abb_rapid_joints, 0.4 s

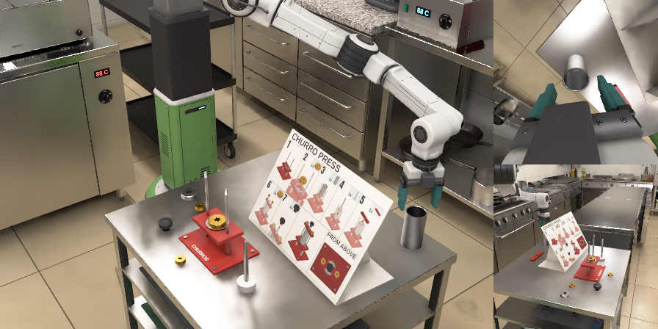R joints -39 68 85 39 -73 -76 28, 937 160 958, 0 0 -100, -48 -88 0, 80. Torso joints 606. Base. Camera 1837 -976 1949, -71 46 -53, 55 83 -1
MoveAbsJ [-39.5,68.2,85.3,38.6,-72.6,-76.0,28.2], vmax, fine, tool0;
g_MoveTo 80.4;
Set_torso [606.1];
Set_base [0.0,0.0,0.0];

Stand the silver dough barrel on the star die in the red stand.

MoveAbsJ [-38.0,66.9,84.7,35.5,-72.2,-74.2,29.7], vmax, fine, tool0;
